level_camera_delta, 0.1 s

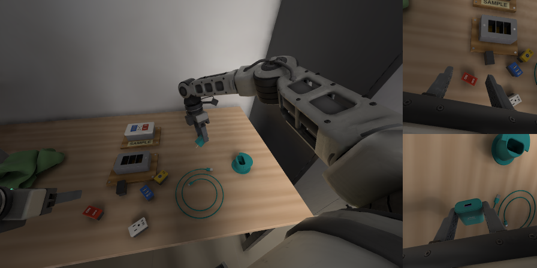R 6 415 442, 24 94 -22, 44 -31 -84, 46. L -355 354 161, -1 85 53, 100 0 1, 62. Base. Head -25 42. Camera 624, 0 67 74, 100 0 0

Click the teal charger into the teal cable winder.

R530490500510509472490 L500500500 E501500
